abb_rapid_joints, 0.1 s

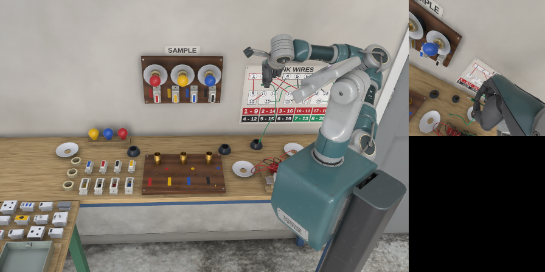R joints 131 58 -103 120 -98 105 -84, 464 -237 1246, 1 1 -100, 74 -67 0, 0, tips 17 38 107, 19 52 109, 7 46 62, -10 44 55, -22 43 50. Torso joints 753. Base. Camera -260 674 1916, 59 -51 -63, -63 -77 3
MoveAbsJ [131.5,57.6,-102.7,119.7,-97.5,105.3,-83.7], vmax, fine, tool0;
g_MoveTo 0.0;
Set_thumb [16.5,38.4,106.9];
Set_index [19.0,52.5,109.2];
Set_middle [6.6,45.8,61.5];
Set_ring [-9.8,43.8,55.2];
Set_little [-21.7,42.5,50.0];
Set_torso [753.2];
Set_base [0.0,0.0,0.0];

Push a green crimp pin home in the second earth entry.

MoveAbsJ [131.5,57.4,-102.7,119.6,-97.5,105.4,-83.7], vmax, fine, tool0;
Set_thumb [19.0,53.7,97.8];
Set_index [22.1,37.4,98.7];
Set_middle [6.6,45.8,60.8];
Set_ring [-9.9,43.9,55.2];
Set_little [-21.2,42.5,50.1];
Set_base [-2.7,-3.0,-0.2];
